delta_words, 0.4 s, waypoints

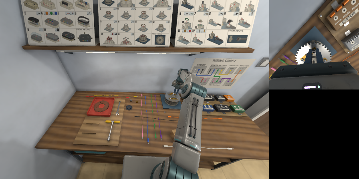R 409 654 701, 0 100 -1, 77 -1 -64, 12. Base. Head 2 41. Camera 760, 0 66 75, 100 0 0

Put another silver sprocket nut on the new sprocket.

R left 2 up 2 near 1 tipaway 0 close 12 B500500500
